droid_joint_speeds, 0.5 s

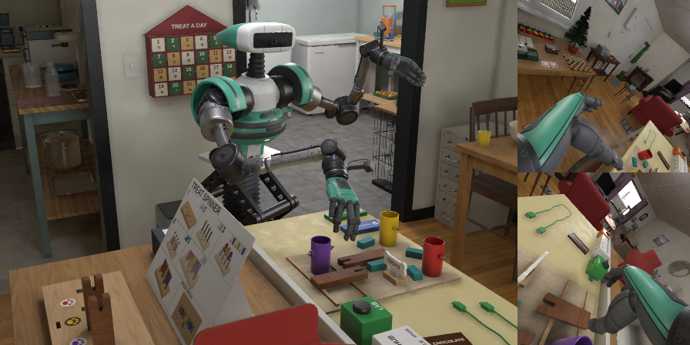R joints 63 37 -36 71 10 -82 44, 664 -411 956, 3 -29 -96, 80 -57 19, 72, tips 15 3 124, 24 90 126, 6 90 126, -10 40 66, -22 39 60. L joints 35 57 18 127 67 -82 97, 479 309 1234, 55 -75 -37, -77 -62 13, 96, tips 15 12 123, 21 -106 124, 4 -106 125, -13 -107 122, -28 -104 102. Torso joints 238. Base. Camera 1366 -1625 1592, -59 74 -32, 78 62 -1

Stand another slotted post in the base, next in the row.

[0.00, -0.16, -0.13, -0.37, 0.00, 0.20, -0.27, 0.25, 0.000, 0.000, 0.000, 0.000, 0.000, 0.000, 0.000, 0.000, 0.000, 0.000, 0.000, 0.000, 0.000, 0.000, 0.000, 0.00, 0.00, 0.00, 0.00, 0.00, 0.00, 0.00, 0.00, 0.000, 0.000, 0.000, 0.000, 0.000, 0.000, 0.000, 0.000, 0.000, 0.000, 0.000, 0.000, 0.000, 0.000, 0.000, 0.000, 0.000, 0.000, 0.000]
